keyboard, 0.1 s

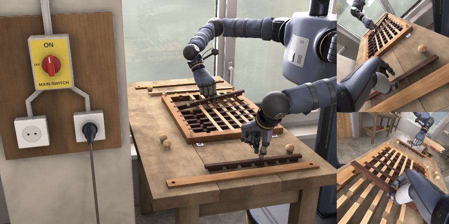R 181 539 1509, 22 97 3, 29 -3 -96, 2, tips 16 35 124, 16 58 125, 6 45 63, -10 43 56, -22 42 51. L 270 542 1018, 0 100 0, 19 0 -98, 10, tips 15 -29 124, 15 -65 125, 6 -43 74, -10 -40 66, -21 -39 60. Base. Camera 587, -1 37 93, 100 2 0

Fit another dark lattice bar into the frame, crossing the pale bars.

R> a1 f4 w1 e1 j1 x2
